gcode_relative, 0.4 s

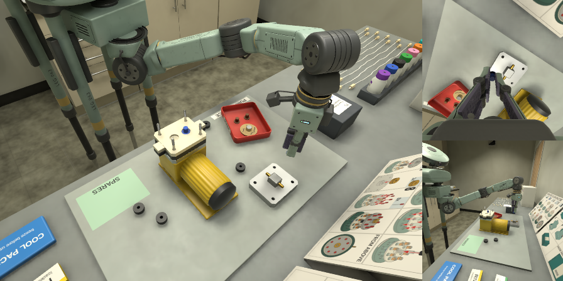R 815 -32 120, 1 0 -100, 26 -96 0, 9. Base. Camera 879 -473 574, -38 56 -74, 81 58 2

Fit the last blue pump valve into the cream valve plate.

G91 G1 X-75.3 Y-49.5 Z48.9 A0.2 B0.1 C-9.4 S6.7
